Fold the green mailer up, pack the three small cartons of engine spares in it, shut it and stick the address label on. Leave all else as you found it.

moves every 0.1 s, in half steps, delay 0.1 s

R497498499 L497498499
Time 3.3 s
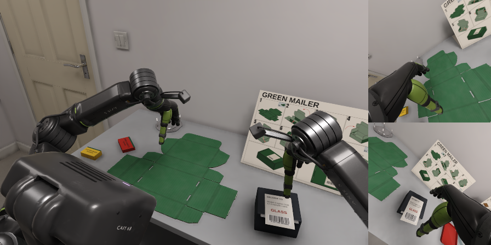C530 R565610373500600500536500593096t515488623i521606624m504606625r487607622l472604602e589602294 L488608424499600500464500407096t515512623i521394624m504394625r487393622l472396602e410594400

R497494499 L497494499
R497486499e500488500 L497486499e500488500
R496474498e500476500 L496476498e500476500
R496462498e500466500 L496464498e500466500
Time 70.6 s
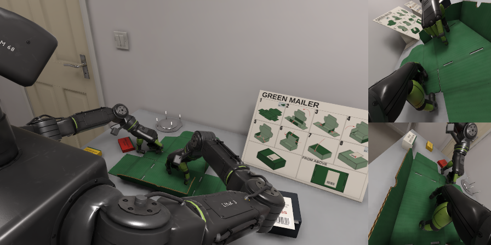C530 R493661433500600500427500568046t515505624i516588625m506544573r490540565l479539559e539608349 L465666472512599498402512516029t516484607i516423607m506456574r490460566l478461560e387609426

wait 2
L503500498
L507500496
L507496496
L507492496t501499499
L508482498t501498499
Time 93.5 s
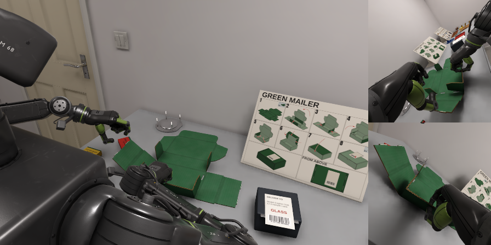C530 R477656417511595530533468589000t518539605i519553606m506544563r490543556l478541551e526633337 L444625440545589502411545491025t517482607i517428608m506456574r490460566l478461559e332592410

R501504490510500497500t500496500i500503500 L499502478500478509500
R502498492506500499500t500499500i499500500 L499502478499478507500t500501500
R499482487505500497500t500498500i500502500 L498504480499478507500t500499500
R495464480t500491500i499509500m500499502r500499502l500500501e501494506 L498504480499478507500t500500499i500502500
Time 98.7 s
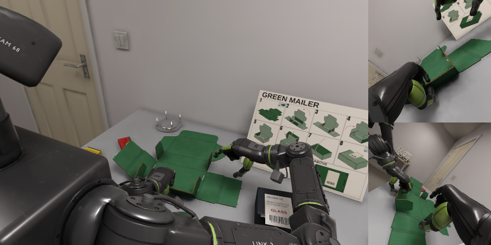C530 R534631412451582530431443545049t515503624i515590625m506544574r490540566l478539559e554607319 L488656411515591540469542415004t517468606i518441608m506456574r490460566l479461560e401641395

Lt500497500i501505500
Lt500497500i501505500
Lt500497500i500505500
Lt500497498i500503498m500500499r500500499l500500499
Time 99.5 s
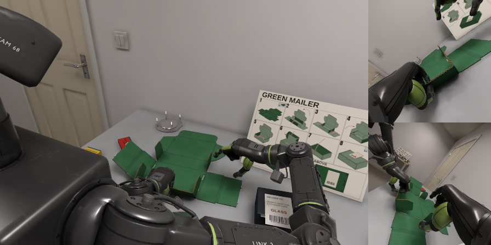C530 R534631412451582530431443545049t515503624i515590625m506544574r490540566l478539559e554607319 L488657411515591540468542415000t518463605i519449606m506456573r490460564l479461557e401641395

Lm500500497
Lm500500497r500500497
Li504518486m500500497r500500497l500500498
hold
Lt502479485m500500497r500499497l500500498
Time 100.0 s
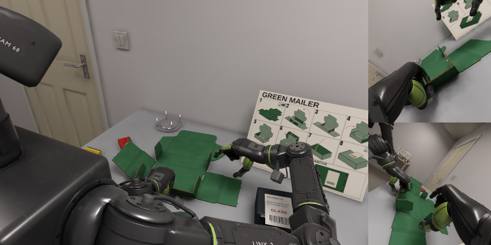C530 R534631412451582530431443545049t515503624i515590625m506544574r490540566l478539559e554607319 L488656411515590540468543415000t518463606i520449607m506454569r490460559l479460554e401641396

L496500498
hold
Lm500500497r499499499l500499499
hold
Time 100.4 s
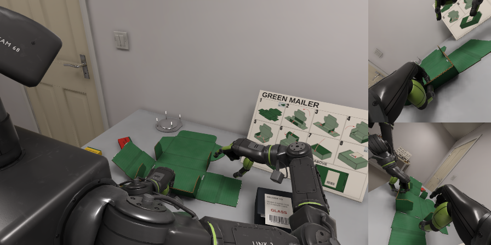C530 R534631412451582530431443545049t515503624i515590625m506544574r490540566l478539559e554607319 L488656411515590540469543415000t518463606i519449607m506454567r490459557l479460552e401641395

hold
L491492505490502503500m500501498r500499499l500499499
R497500499 L485482511483504507500
R496510493500502500500 L485478513482504508500e497486520
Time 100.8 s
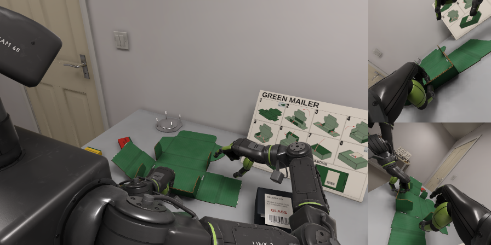C530 R534631412451582530431443545049t515503624i515590625m506544574r490540566l478539559e554607319 L487656411514592538468540414000t518463606i519449607m506454564r490459557l478459551e401641396

R494520485502506499500 L486476512482504505500e499486519
R493524479502508499500 L485478511482504505500e498488517
R493526479500508500500 L485478511482504508500
R494526481500508500500 L485478513482504508500
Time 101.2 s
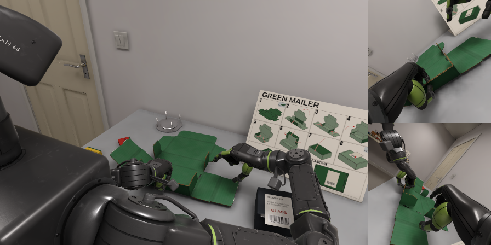C530 R533636409453582533433443547049t515503624i515590625m506544574r490540566l478539559e554609312 L484652414509597523462525411000t518463606i519449607m506455563r490458556l478458551e400638401

R493526483502506499500 L485478513482504508500
R492530486502506499500 L485478513482504508500
R492534491 L486478512482504508500
R494538494 L486478512483506507500
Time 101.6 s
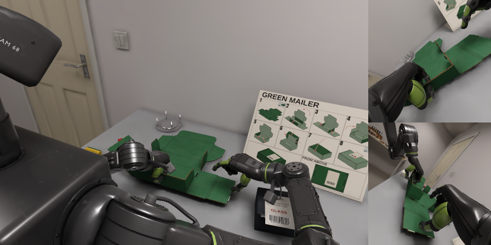C530 R532643406455582536435442550049t515503624i515590625m506544574r490540566l478539559e553612307 L481647417504600509458510410000t518463606i519449607m506455563r490458556l478458551e401635403

R493540499 L485480511483504507500e499480523
R494542501 L490488506489502504500e497482520
R492540502 L495494503
R481524506
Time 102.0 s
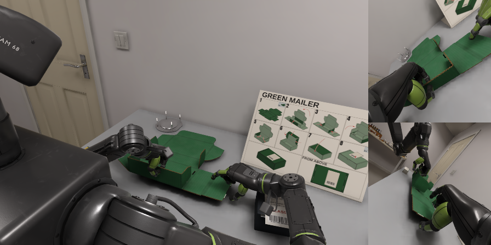C530 R531652406455582536436442550049t515503624i515590625m506544574r490540566l478539559e551616309 L479645418500600500455500410000t518463606i519449607m506455563r490458556l478458551e400632407

R467506512e498502508
R462496515499502498500
R467496514 L497500499
R478496510500500500500 L497510499e493496508
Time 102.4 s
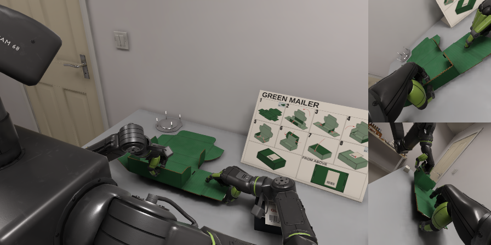C530 R525655409456582536435443551049t515503624i515590625m506544574r490540566l478539559e550616310 L479644418500600500455500410000t518463606i519449607m506455563r490458556l478458551e400632407

R489492504 L498522501e486490515
R494492501 L500526500498500501500e487490514
R493492499 L499526498496500500500e491496508
R493492499t502503501 L499526498e491502500
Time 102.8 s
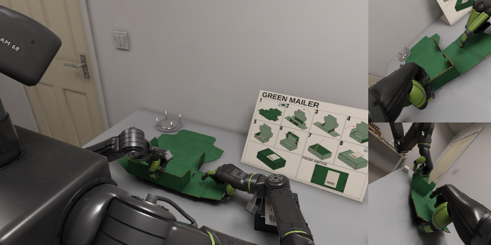C530 R523654410455582535435443551051t514501624i515590625m506544574r490540566l478539559e550616311 L478649419499600499456499410000t518463606i519449608m506455563r490458556l478458551e398631409

R493492499 L497526499498500501500
R494492501 L498526501498500501500
R494488501t502503500 L498526501
R487466505t501503500 L497516499498500501500
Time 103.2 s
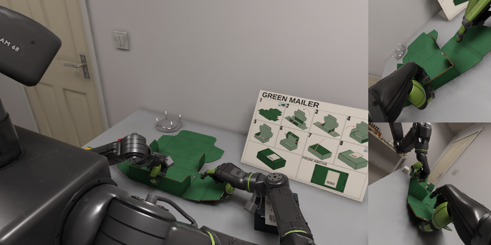C530 R523653410455582535435443551050t515502625i515590625m506544574r490540566l478539559e550616311 L479655419499600497456497410000t518463606i519449607m506455563r490458556l478458551e396632408

R480446509499500498500 L497508499
R473438513497500495500
R467440514493500492500
R459446521492500491500
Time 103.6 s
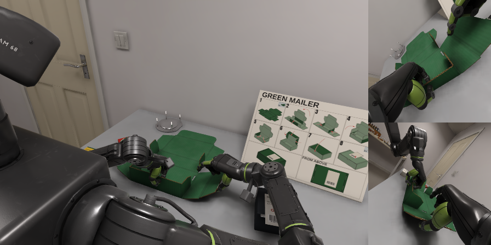C530 R518642412457584534434445551048t516504624i515590625m506544574r490540566l478539559e553611312 L479656419499600497456497410000t518463606i519449607m506455563r490458556l478458551e396632408

R453452527492500491500e510468534
R450458533491500489500
R452466537493502488500t499501500
R447474540494500490500
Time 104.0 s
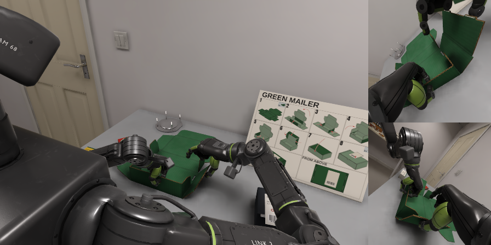C530 R509633419464589529430454555048t516504624i515590625m506544574r490540566l478539559e554605322 L479656419499600497456497410000t518463606i519449607m506455563r490458556l478458551e396632408

R445482541493500492500
R445488541t499501500 Lt503479487i504518485r500499500
R453494534
R494500501503500501500t499501500
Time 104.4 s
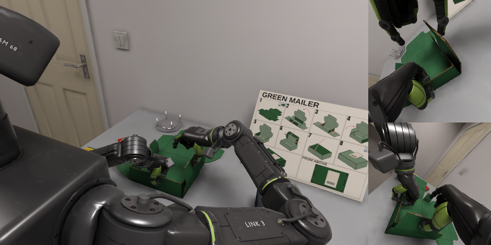C530 R497630427468591525428459557049t516503624i515590625m506544574r490540566l478539559e551604333 L479656419499600497456497410000t518463606i519449607m506455563r490458556l478458551e396632408

R540504468504500502500e517500458
R562506451506500506500t499501500
R565508449507500508500
R565504452505500509500
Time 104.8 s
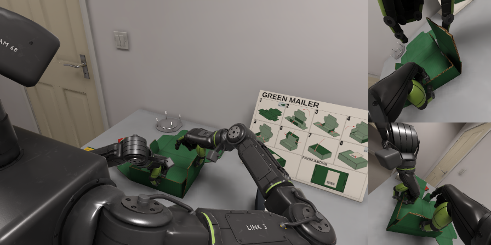C530 R506631421465590528430455555049t514504624i515590625m506544574r490540566l478539559e554605321 L479656419499600497456497410000t518463606i520449607m506455563r490457556l478458551e396632408

R559496457505500509500
R544468473t501500500
R527444487499500498500
R510456497
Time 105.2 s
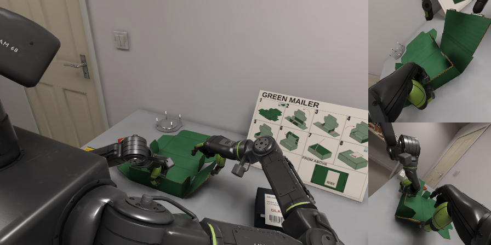C530 R517627413462587531432451554048t515504624i515590625m506544574r490540566l478539559e556603314 L479656419499600497456497410000t518463606i520449607m506455563r490457556l478458551e396632408

R502484499
hold
hold
L496508493511500496500
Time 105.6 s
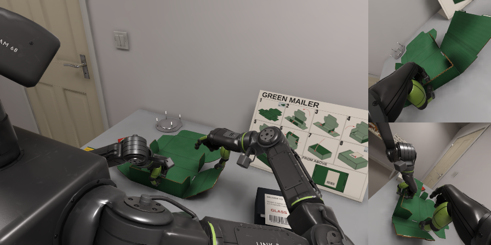C530 R518623413462588530431452554048t515504624i515590625m506544574r490540566l478539559e557602314 L479656419499600497456497410000t518463606i520449607m506455563r490457556l478458551e396632408

L493508488522500490500
L492508482525500488500
L492508482527498487500
R497498499 L495508482528500489500
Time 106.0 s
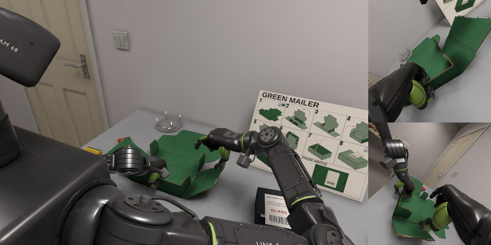C530 R518623413462588530431452554048t515504624i515590625m506544574r490540566l478539559e557602314 L478656417507599513457514411000t518463606i520449607m506455563r490457556l478458551e393634407

L495506482526500490500t502484491i503515489
L494504485520500491500t501494497i501506497
L494502490512500493500t500501500i500499500
L494502494509500495500t500503500i500497500
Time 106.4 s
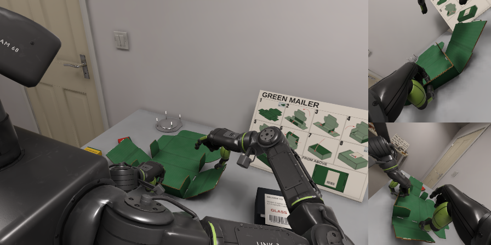C530 R518623413462588530431452554048t515504624i515590625m506544574r490540566l478539559e557602314 L478656415515594530459533415000t518463606i520449607m506455563r490457556l478458551e389637404

L494498494507500496500t500501500i500499500
L492480491t500502500i500498500e503494505
L491462484504500500500t500509500i499489500m500501502r500501502l500501501e509492508
L488446479t499510500i498486500m500501506l500502504e517492506
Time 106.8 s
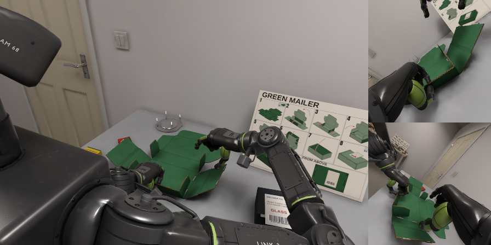C530 R518623413462588530431452554048t515504624i515590625m506544574r490540566l478539559e557602314 L477653413516593533459537416000t518465606i520446607m506455563r490457556l478458551e389637404

L483438482498504501500r500502506l501503504e513488511
L471442526492524507500t500502500m500500506r500501504l501501505e461466541
L459454574488546511500m500500506e399434564
L451458597486556512500r500500502l500500503e372410566
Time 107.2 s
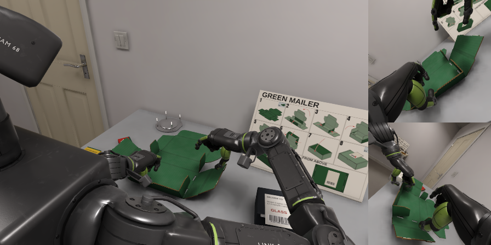C530 R518623413462587530431452554048t515504624i515590625m506544574r490540566l478539559e557602314 L473642415517594529448533421014t517474606i518433607m506456570r490459561l479461556e387633408

R492498502t500499500i500501500 L451458597485560511500r500500502l500501502e376398552
R480504509494502494500 L457460594486560512500l500500502
R467510519489504488500e500486532 L466462595489560513500r500500502
R458514526487504485500t500499500e499480542 L485472596494560513500r500500502l501500501
